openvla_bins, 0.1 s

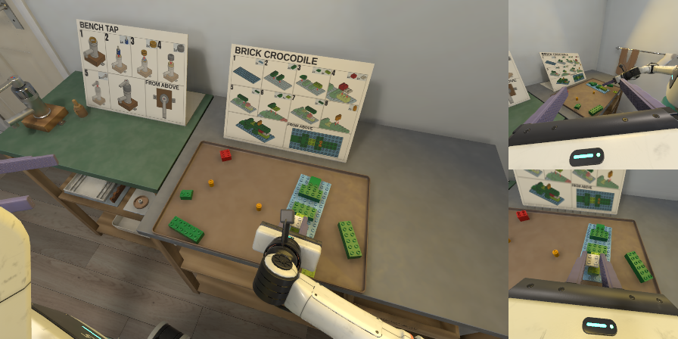R 105 126 680, 28 -19 94, 93 29 -22, 31. L -420 20 525, 96 -17 20, 26 56 -78, 128. Base. Camera 692, -1 -60 -80

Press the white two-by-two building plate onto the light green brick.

128 130 128 128 128 129 0 128 128 128 128 128 128 255 128 128 128
